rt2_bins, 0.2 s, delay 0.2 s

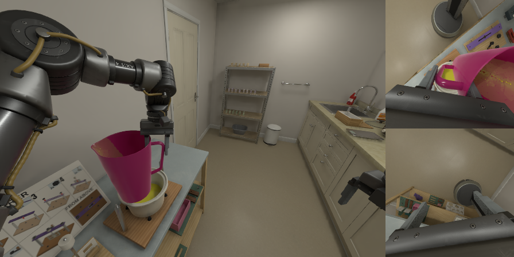R 431 -380 387, 0 0 -100, -92 -39 0, 110. L 535 230 439, -24 2 -97, -43 89 12, 55. Base. Head 11 27. Camera 140 18 755, 87 17 -45, 19 -98 0

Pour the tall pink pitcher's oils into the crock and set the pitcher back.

0 128 128 128 128 128 128 0 128 128 128 128 128 128 147 128 128 128 128 128
